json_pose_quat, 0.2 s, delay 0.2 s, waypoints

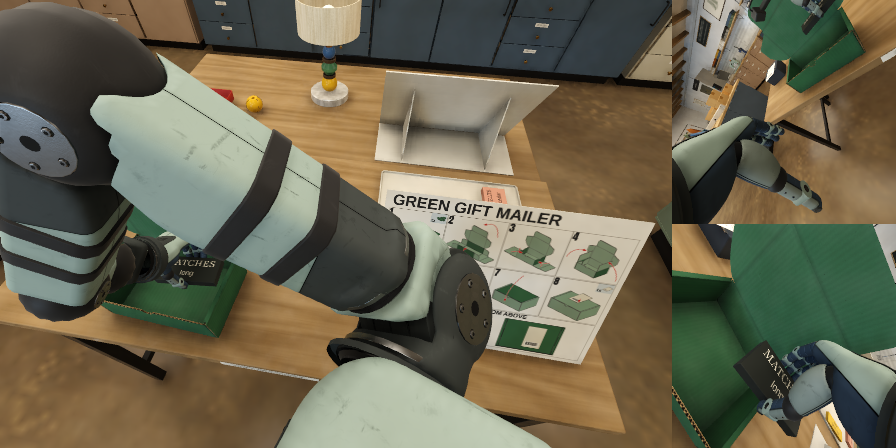R 460 -184 152, -12 -5 -99, 46 -89 -1, 44, tips 12 8 105, 18 65 105, 3 64 105, -10 64 102. L 416 183 162, 10 3 -99, -81 59 -7, 81, tips 13 11 103, 18 -89 104, 3 -89 105, -10 -90 102. Base. Head -61 53. Camera 89 -63 666, 29 -53 -80, -88 -48 0
{"right": {"position": [0.460, -0.184, 0.152], "rotation": [0.011, 0.970, 0.236, -0.064], "gripper": 0.044, "thumb": [0.012, 0.008, 0.105], "index": [0.018, 0.065, 0.105], "middle": [0.003, 0.064, 0.105], "ring": [-0.010, 0.064, 0.102]}, "left": {"position": [0.416, 0.183, 0.162], "rotation": [0.052, -0.453, 0.890, -0.012], "gripper": 0.081, "thumb": [0.013, 0.011, 0.103], "index": [0.018, -0.089, 0.104], "middle": [0.003, -0.089, 0.105], "ring": [-0.010, -0.090, 0.102]}, "base": [0.000, 0.000, 0.000], "head": [-1.071, 0.928]}

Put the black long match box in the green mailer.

{"right": {"position": [0.529, -0.169, 0.100], "rotation": [0.015, 0.961, 0.269, -0.055], "gripper": 0.030, "thumb": [0.011, 0.033, 0.101], "index": [0.018, 0.058, 0.104], "middle": [0.004, 0.052, 0.102], "ring": [-0.010, 0.059, 0.101]}, "left": {"position": [0.416, 0.182, 0.162], "rotation": [0.053, -0.451, 0.891, -0.011], "thumb": [0.013, 0.011, 0.104], "middle": [0.003, -0.090, 0.105]}, "base": [0.000, 0.000, 0.001]}
